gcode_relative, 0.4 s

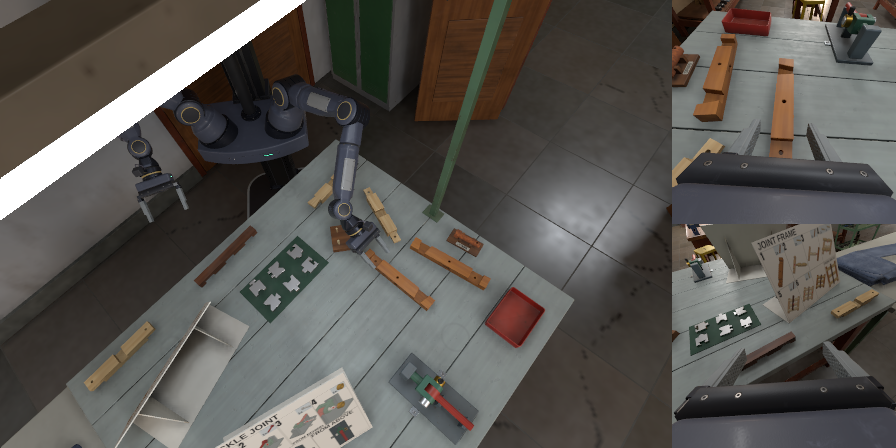R 506 -245 240, 79 21 -57, 26 -97 0, 110. L 705 444 77, 59 50 -63, 64 -77 0, 66. Base. Camera 1159 342 1251, -46 -3 -89, 11 99 -8

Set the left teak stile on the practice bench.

T1 G91 G1 X-0.3 Y0.0 Z0.1
T2 G91 G1 X1.1 Y1.4 Z-0.9
